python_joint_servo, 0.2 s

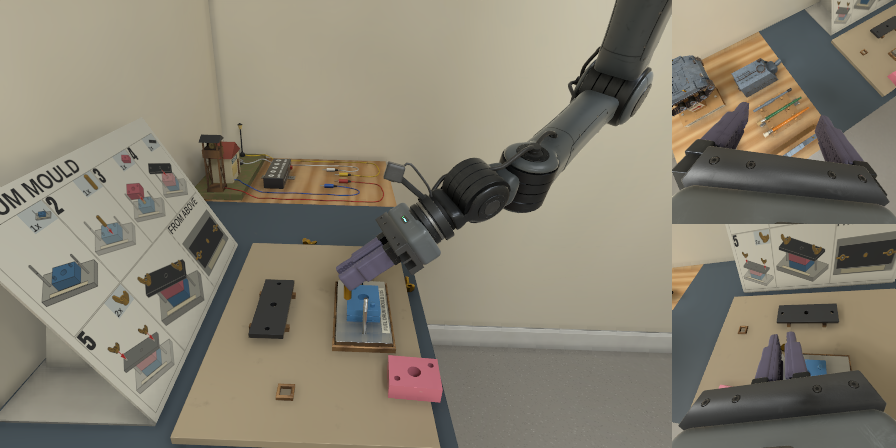R joints -23 35 -36 117 24 -29 -161, 384 -177 107, 80 17 -57, 20 -98 0, 10. L joints -38 43 38 127 -65 -12 -139, 358 389 248, 57 -35 -74, -64 -75 -14, 94. Torso joints 723. Base. Camera 396 308 432, 2 -89 -45, -100 -3 2
right.servo_j([-0.407, 0.608, -0.623, 2.033, 0.414, -0.506, -2.802])
right.gripper.move(0.010)
left.servo_j([-0.660, 0.750, 0.668, 2.210, -1.142, -0.215, -2.419])
left.gripper.move(0.094)
torso.move(0.723)
base.move(0.000, 0.000, 0.000)

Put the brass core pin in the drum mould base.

right.servo_j([-0.482, 0.594, -0.619, 2.039, 0.539, -0.459, -2.838])
right.gripper.move(0.000)
left.servo_j([-0.660, 0.751, 0.668, 2.211, -1.142, -0.216, -2.419])
